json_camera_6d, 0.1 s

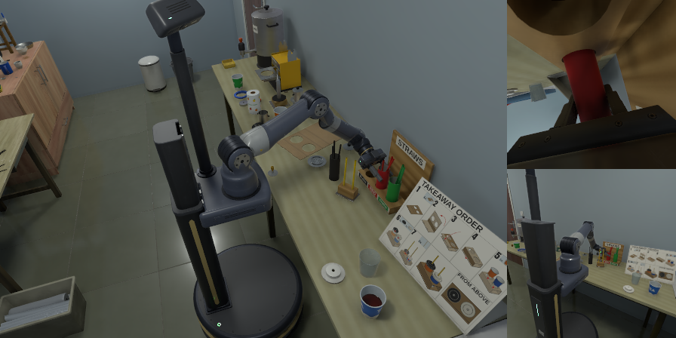R 564 31 1538, 43 79 -44, 90 -34 27, 46. Base. Camera 1938, -11 -77 -63
{"arm": {"position": [0.564, 0.031, 1.538], "rotation": [-0.065, 0.511, 0.857, 0.898, -0.344, 0.273], "gripper": 0.046}, "base": [0.000, 0.000, 0.000]}

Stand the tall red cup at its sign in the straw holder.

{"arm": {"position": [0.563, 0.031, 1.538], "rotation": [-0.065, 0.511, 0.857, 0.898, -0.344, 0.273], "gripper": 0.061}, "base": [0.000, 0.000, 0.000]}
